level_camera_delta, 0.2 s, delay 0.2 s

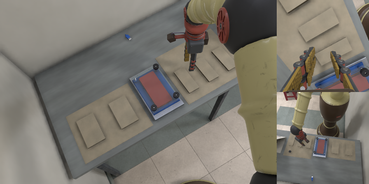R 111 810 506, 0 100 -1, 3 -1 -100, 38. Base. Camera 900, -12 90 43, 99 13 0

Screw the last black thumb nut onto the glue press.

R537503572501413501500 B500500500
